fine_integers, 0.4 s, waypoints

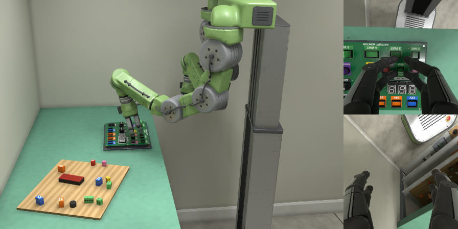R 189 -439 43, 0 0 -100, 50 87 0, 126, tips 18 -74 147, 18 74 147, -18 74 147, -18 -74 147. L 417 -92 56, -25 -4 -97, -18 98 0, 10, tips 18 13 146, 18 -13 147, -18 -14 147, -18 13 146. Base. Camera 182 1585 805, 4 -93 -37, -100 -5 2
18942,-43899,4340,8088,30341,56,12610,1844,-7384,14667,1842,7366,14673,-1842,7366,14673,-1842,-7366,14673,41657,-9238,5583,2663,-28691,306,973,1841,1277,14633,1842,-1296,14681,-1842,-1369,14656,-1842,1327,14642,0,0,0

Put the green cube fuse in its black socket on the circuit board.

18968,-43833,4368,8088,30338,50,12610,1844,-7381,14669,1842,7362,14675,-1842,7362,14675,-1842,-7362,14675,41712,-9238,4943,2635,-28716,309,998,1841,1380,14633,1842,-1321,14691,-1842,-1051,14513,-1842,1036,14564,-17,39,2
